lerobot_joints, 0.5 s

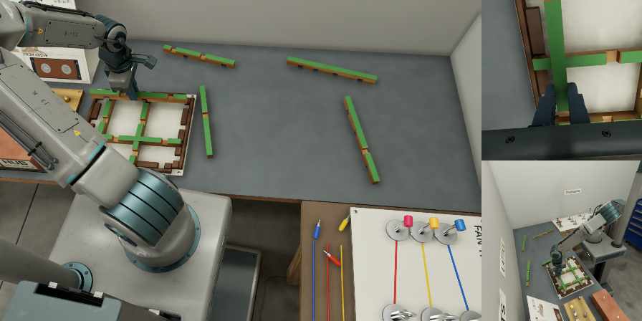R joints -69 53 -53 115 62 46 62, 459 219 919, 0 0 -100, -99 -11 0, 14. Torso joints 609. Base. Camera -123 -218 1762, 45 10 -89, 19 -98 -2
{"j1.pos": -69.4, "j2.pos": 52.6, "j3.pos": -53.0, "j4.pos": 115.4, "j5.pos": 61.7, "j6.pos": 46.0, "j7.pos": 62.3, "grip.pos": 13, "t1.pos": 608.8, "forward.pos": 0.0, "left.pos": 0.0, "turn_left.pos": 0.0}

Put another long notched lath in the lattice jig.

{"j1.pos": -68.2, "j2.pos": 53.6, "j3.pos": -51.8, "j4.pos": 114.9, "j5.pos": 62.6, "j6.pos": 45.3, "j7.pos": 61.5, "grip.pos": 0, "t1.pos": 608.8, "forward.pos": 0.0, "left.pos": 0.0, "turn_left.pos": 0.0}
